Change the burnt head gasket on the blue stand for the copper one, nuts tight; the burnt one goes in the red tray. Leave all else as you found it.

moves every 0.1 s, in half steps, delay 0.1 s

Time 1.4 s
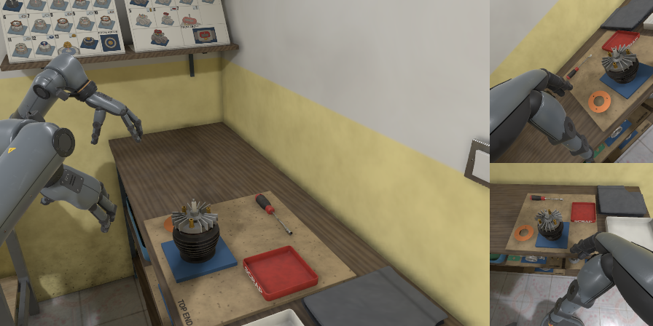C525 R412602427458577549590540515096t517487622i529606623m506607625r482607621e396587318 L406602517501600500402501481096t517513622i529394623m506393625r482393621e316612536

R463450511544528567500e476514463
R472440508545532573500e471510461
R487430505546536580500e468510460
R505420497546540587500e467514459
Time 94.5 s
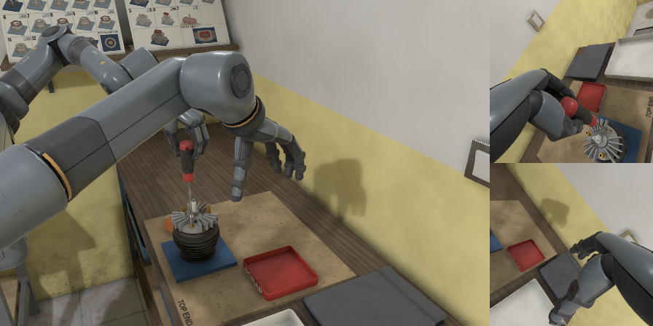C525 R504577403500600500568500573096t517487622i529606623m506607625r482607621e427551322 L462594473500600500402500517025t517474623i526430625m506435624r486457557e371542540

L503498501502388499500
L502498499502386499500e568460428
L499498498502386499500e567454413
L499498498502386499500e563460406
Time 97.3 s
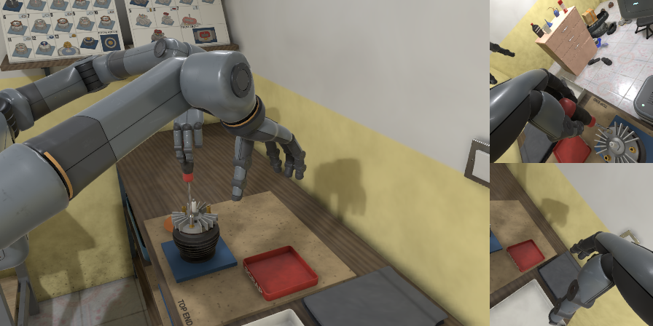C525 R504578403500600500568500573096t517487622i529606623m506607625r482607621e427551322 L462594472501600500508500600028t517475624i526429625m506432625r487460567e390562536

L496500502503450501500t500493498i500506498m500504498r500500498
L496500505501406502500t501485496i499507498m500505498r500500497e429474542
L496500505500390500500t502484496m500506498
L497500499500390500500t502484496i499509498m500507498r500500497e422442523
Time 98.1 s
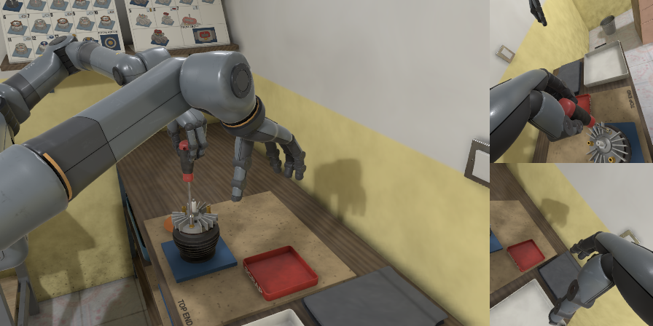C525 R504578403500600500568500573096t517487622i529606623m506607625r482607621e427551322 L461594472500600500418500557025t516474623i525431625m506434624r487460561e371548542

L500500500501402497500r500499497
L500500500502394499500e541462462
L501498497502386499500
L504498498502382499500t503485496r500499499
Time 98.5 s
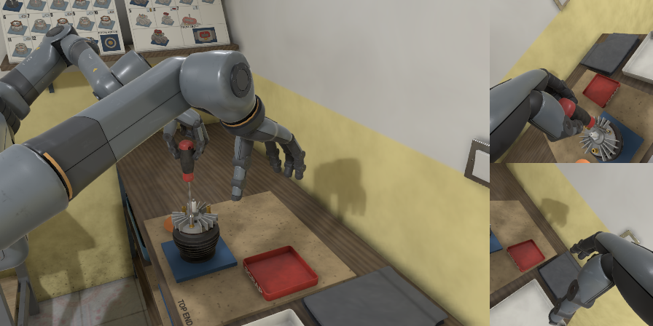C525 R504577403500600500568500573096t517487622i529606623m506607625r482607621e427551322 L461594472499600500401499486025t516474623i525432625m506434624r487459558e375541537

L504498498502382499500e570454414
L500498500503382501500
L497498499503382501500e561464400
L497500499503384501500e540446379
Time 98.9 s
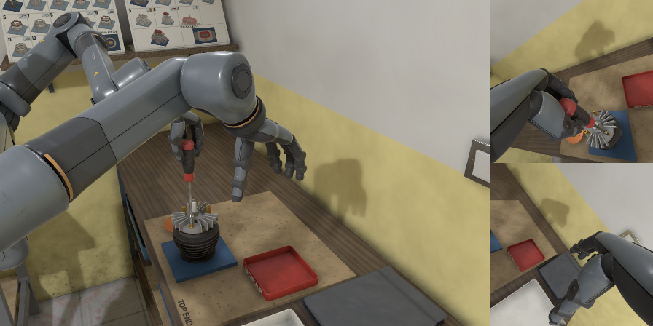C525 R504578403500600500569500573096t517487622i529606623m506607625r482607621e427551322 L462594472500600499447499415025t517474623i525431625m506434624r487458557e389532520

L499498498503394501500e521438372
L498496496503434501500e509464414
L499498498
L499498503500498500500
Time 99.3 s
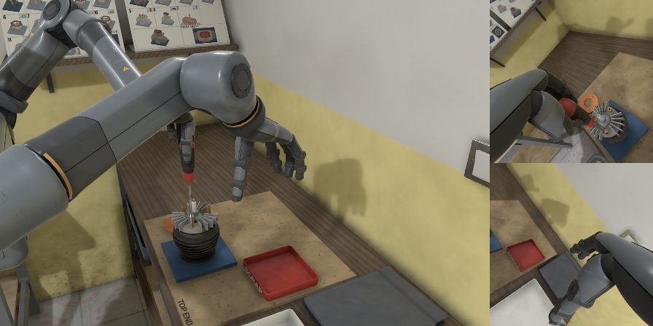C525 R504578403500600500568500573096t517487622i529606623m506607625r482607621e427551322 L462594471500600500515500401025t517474623i525431625m506434624r487458557e395523498

hold
hold
hold
hold
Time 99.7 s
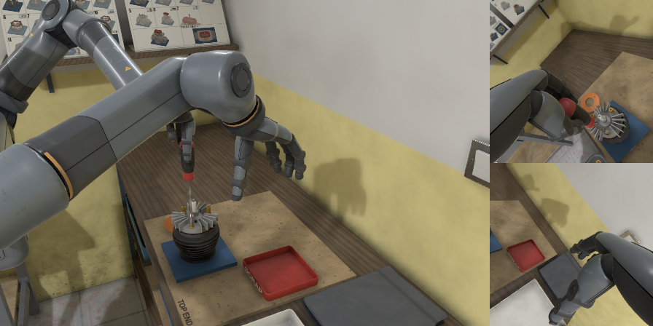C525 R504577404500600500568500573096t517487622i529606623m506607625r482607621e427551322 L461594472500600500517500401025t517474623i525431625m506434624r487458557e395522498

hold
hold
Lt501485496m500506498r500499499
Lt500493498i500504499m500503499e496492493
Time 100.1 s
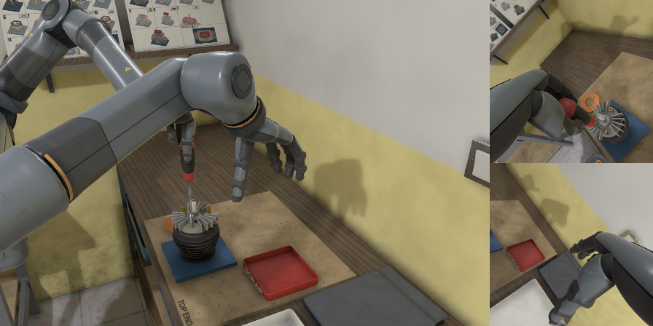C525 R504578403500600500568500573096t517487622i529606623m506607625r482607621e427551322 L462594472500600500516500401025t517474623i525431625m506434624r487458557e395523498

L500498500500508500500t500501500i500499500m500500501r500501500e487484489
L500498500500546500500m500499500r500501501e469476510
L500498500498586501500t500501500i500498500m500498500
L496498502498604501500t500501500i500498500m500497500
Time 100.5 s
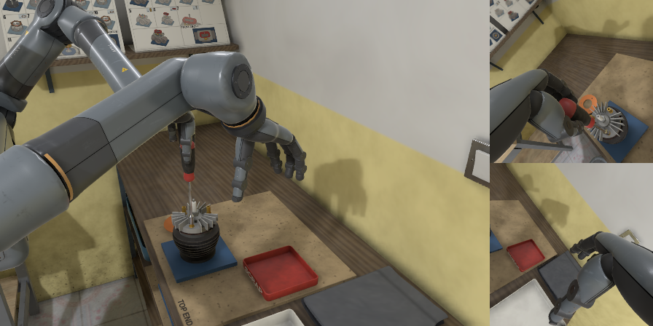C525 R504578403500600500569500573096t517487622i529606623m506607625r482607621e427551322 L462594472500600500502500400028t517476623i526430625m506433625r487458557e392520497

L497500504499610498500t500503500i500497500m500496500
L499500503499610498500t500505500i500496500m500493500r500501504
L500500500498610501500r500501505
L499502498498610501500r500501505e440540588
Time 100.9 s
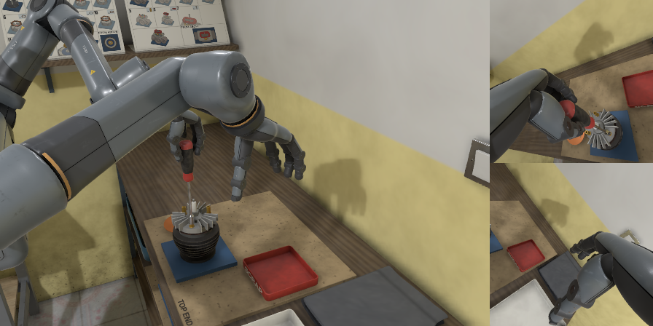C525 R504577403500600500568500573096t517487622i529606623m506607625r482607621e427551322 L462594472500600500429500429035t517479623i526427625m506428625r487458558e380520515

L500502500499608498500m500499500r500501505
L499500503497604499500r500501504
L499500503498598501500r500500503e469538544
L501500502497592499500
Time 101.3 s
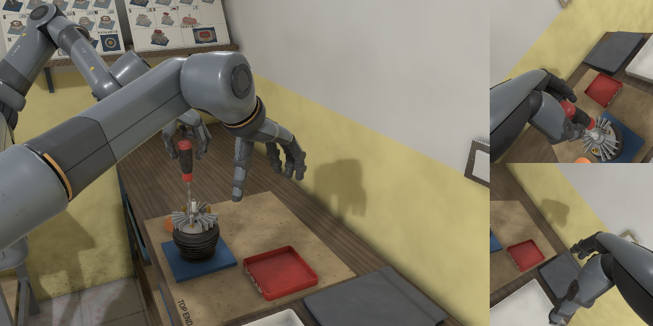C525 R504577403500600500568500573096t517487622i529606623m506607625r482607621e427551322 L461594472500600501400500502040t517482623i526425625m506425625r487460565e369530532

L504500498497590499500e509556534
L504500498498590501500e532586540
L501502502500596500500e553602531
L500502504498604501500t500497500i500504500m500504500
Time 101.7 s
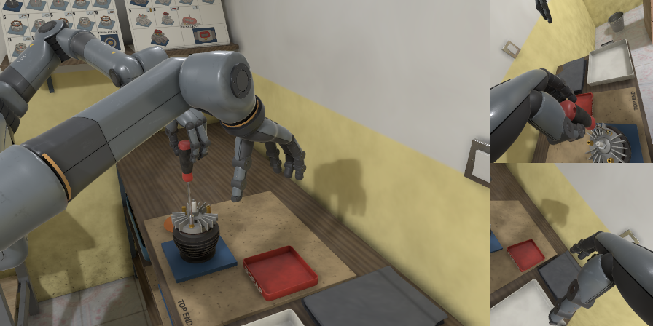C525 R504577403500600500568500573096t517487622i529606623m506607625r482607621e427551322 L462594471500600500424500565040t517482623i526425625m506425625r487460566e371542539

L499500503499608503500t500491500i499510500m500509500
L499498498498600501500t500498500i500501500m500501500
L500500496498560501500t500493499i500503499m500503499r500500499
L500500496501510502500t500488497i500505498m500504498r500500497
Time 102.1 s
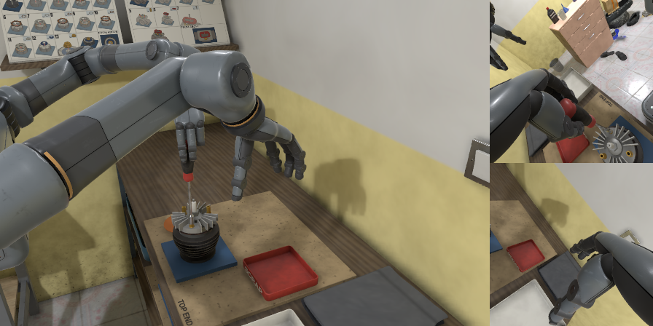C525 R504578403500600500568500573096t517487622i529606623m506607625r482607621e427551322 L462594472501600500489500599030t517477624i526430625m506431625r487460566e385557538

L497500499503452501500t501484496i499509498m500508497e465474514
L496500505503412501500t501489498i499507499m500505499r500500497
L495498503500396500500t502491498m500504499r500500497
L497498499499396498500t502488498i499507499m500504499e432424500
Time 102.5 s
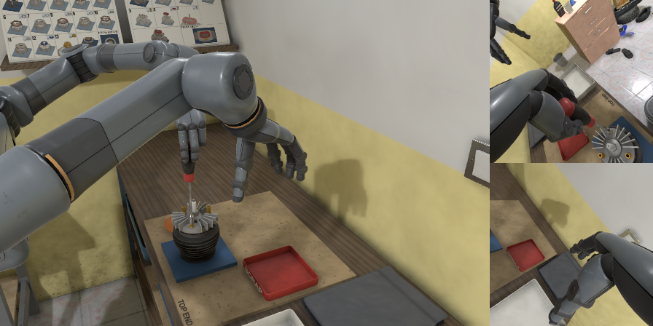C525 R504578403500600500568500573096t517487622i529606623m506607625r482607621e427551322 L462594472500600501465499594027t516474623i526430624m506432624r487459563e380553540

L501500497499400498500t502486497i499508498m500505499r500500497e443404478
L501500497500406500500
L499500498500410500500t502485496i499510498m500507498r500499497e486450473
L501500502500406500500
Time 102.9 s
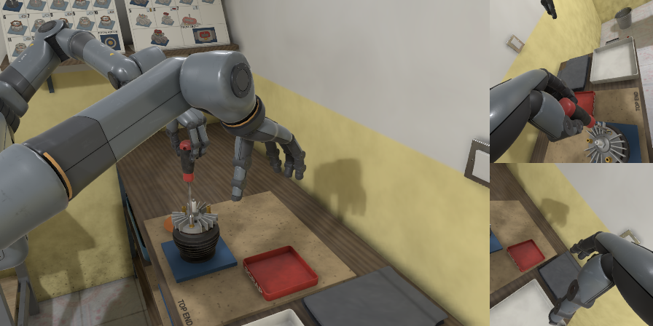C525 R504578403500600500568500573096t517487622i529606623m506607625r482607621e427551322 L462594472500600500411500546026t517474623i526431625m506432624r487459560e369538538

L501500502502402499500
L500500500502396499500m500506498r500499498e542458446
L501500497502392499500
L501500497502390499500e562458420
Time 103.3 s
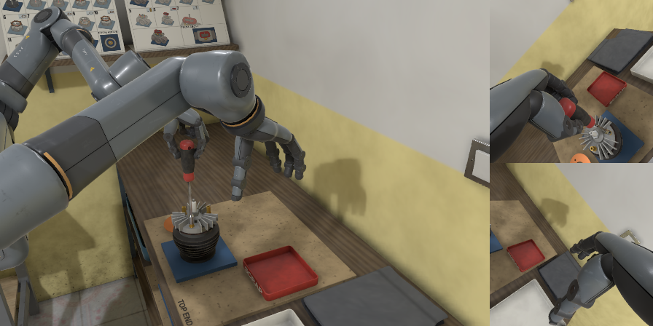C525 R504577404500600500568500573096t517487622i529606623m506607625r482607621e427552322 L461594472500600499403500475026t517474623i526431625m506432624r487458557e373529530

L502498499503390501500
L500498500503388501500e563478410
L498500501501390502500t501490498i499506499m500504499
L497500499501390502500t500498500i500501500m500501500e555498415
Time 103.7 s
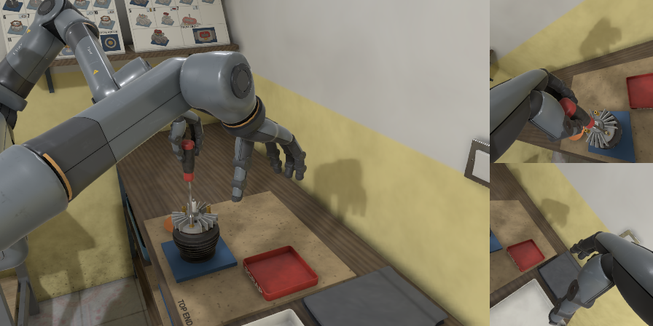C525 R504578403500600500569500573096t517487622i529606623m506607625r482607621e427551322 L462594472501600499453500412026t517474623i526431625m506433624r486458556e386522512

L498498496501404502500t500501500i500499500m500499500e539490412
L498498496501446502500t500501500i500499500m500498500
L499500498501496502500t500501500i500498500m500498500
L497500504500552500500t500502500i500497500m500498500e474490527
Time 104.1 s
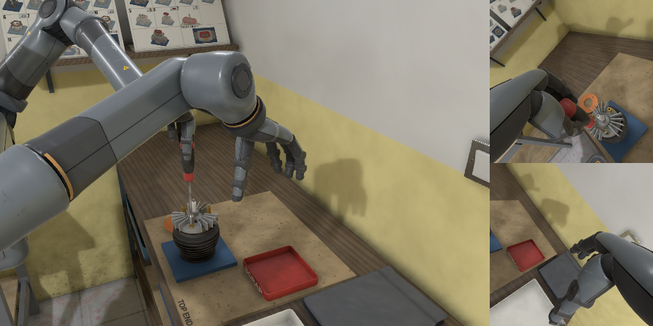C525 R504578403500600500568500573096t517487622i529606623m506607625r482607621e427551322 L462594471501600500515500401030t516477624i526429625m506431624r486458556e394521497

L497500504500592500500t500505500i500495500m500495500r500501503
L495500503500608500500i500497500r500501505
L498500501498610501500r500500506
L500500500498610501500r500501506
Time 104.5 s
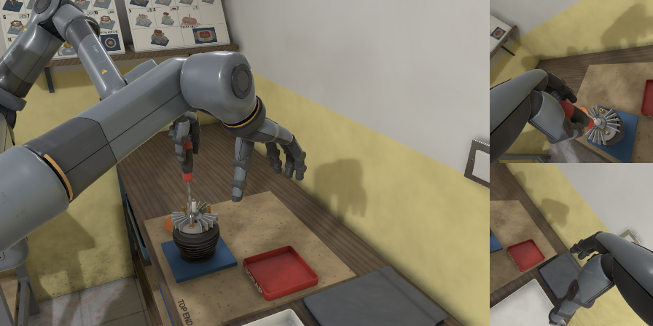C525 R504577403500600500568500573096t517487622i529606623m506607625r482607621e427552322 L462594472500600500460500408038t516480624i526425625m506426624r487459559e386520507

L502500499500610500500r500501505
L500500500499610498500r500501504e439540586
L498500501497610499500
L498500501498604501500
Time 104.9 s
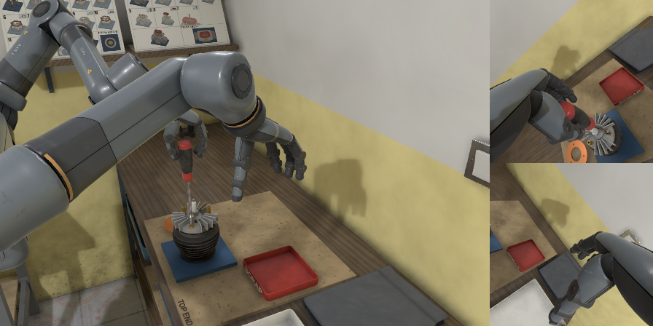C525 R504578403500600500568500573096t517487622i529606623m506607625r482607621e427551322 L462594472500600501406500467040t516482624i526425625m506425624r487460566e374526527

L501500502498598501500e471536540
L503500501497594499500
L504500498497590499500e511560533
L502500499498590501500e536594538
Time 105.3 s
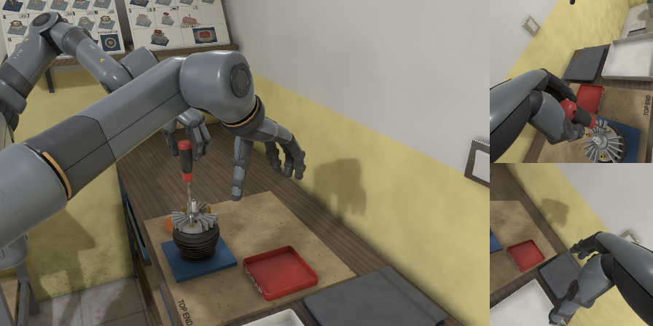C525 R504577403500600500568500573096t517487622i529606623m506607625r482607621e427551322 L461594472500600501408500540040t516482624i526425625m506425624r487460567e368535536

L501500502498598501500e554602526
L500500504498604501500t501495500i499506499m500504500
L500500500498608501500t501490500m500509500
L500500496498594501500t500490500i499506500m500510500
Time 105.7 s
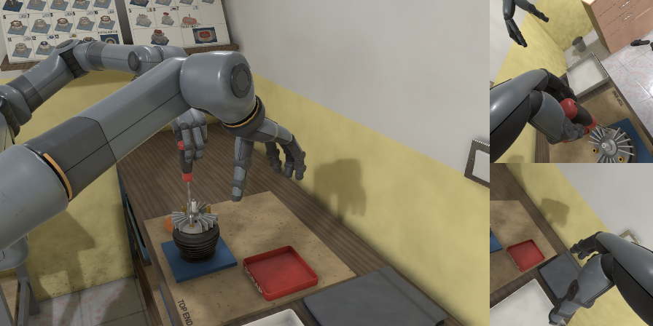C525 R504578403500600500569500573096t517487622i529606623m506607625r482607621e427552322 L462594472501600500457500590038t516481624i526426625m506426624r487460567e378553541

L500500496500550500500t500501500i500499500m500505500
L499500498501498502500t500499500i500501500m500499500
L496500502501442502500t501492498i500505499m500501499r500500499e457476521
L496500502500408500500t502485496i499507498m500504498r500500497
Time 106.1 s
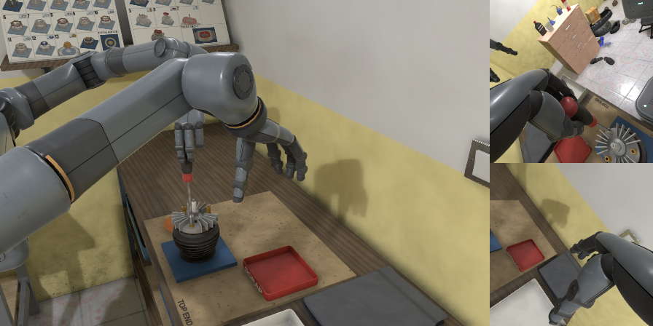C525 R504578403500600500569500573096t517487622i529606623m506607625r482607621e427552322 L462594471500600500494500600029t517477624i526429625m506434624r487460567e387559538

L496498502500400500500t502485496i499508498m500506498e429448519
L497498499500402500500t502486496i499510498m500506498r500500497e438436503
L501498497502404499500t502487497r500500497
L500498496501406497500r500500497
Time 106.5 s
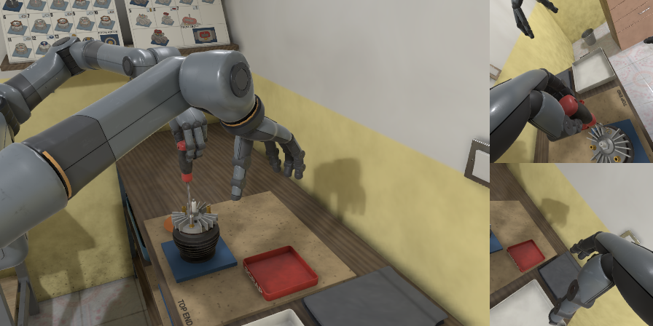C525 R503577404500600500568500573096t517487622i529606623m506607625r482607621e427551322 L461594472500600500431500572024t516473623i526429624m506436623r487460564e373548541

L501498497499406498500m500504499r500500497
L500498500499402498500e513462473
L500498500502398499500r500499497
L501498497502394499500
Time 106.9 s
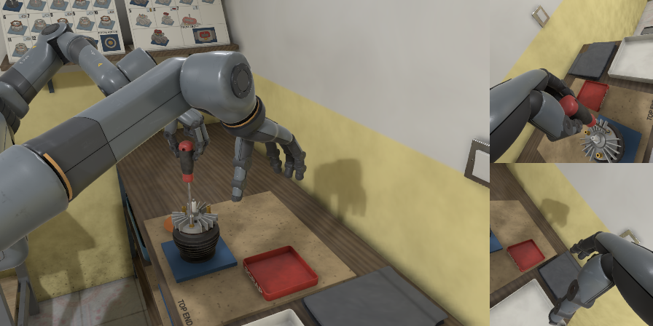C525 R504577403500600500568500573096t517487622i529606623m506607625r482607621e427551322 L461594472500600499401500510024t516473623i526430625m506436624r487460560e371539538

L503498496502390499500e561458436
L502498499502388499500r500499499
L500498500503388501500e563456410
L500498500503390501500
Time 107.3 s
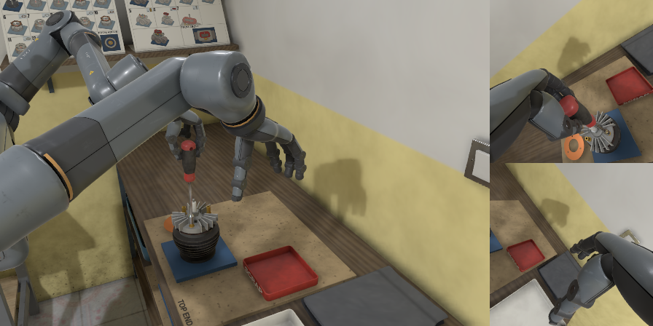C525 R504577403500600500568500573096t517487622i529606623m506607625r482607621e427552322 L462594472500600499424499435024t516473623i526430625m506436624r487458558e383531525

L499498498503390501500e558480408
L499498498503390501500e543472396
L499498498503410501500e523468402
L501496497502452499500
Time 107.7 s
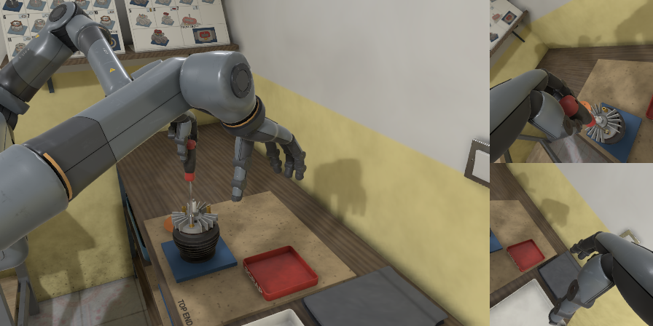C525 R504578403500600500569500573096t517487622i529606623m506607625r482607621e427551322 L462594472500600499495499400024t516473623i526430625m506436624r487458557e394525505

L500496500500486500500
hold
hold
hold
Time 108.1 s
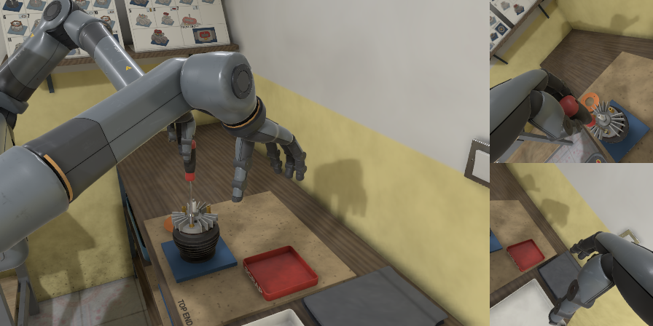C525 R504578403500600500568500573096t517487622i529606623m506607625r482607621e427552322 L462594472500600500517500401024t516473623i526430625m506436624r487458557e395523499

Lt503489497i499507498r500499499e495490491
L501498497500510500500t501496499i500503499m500501499r500500499e488480486
L499498498500548500500t500501500i500499500m500499500r500501500e468474508
L498498501500590500500i500499500r500501501
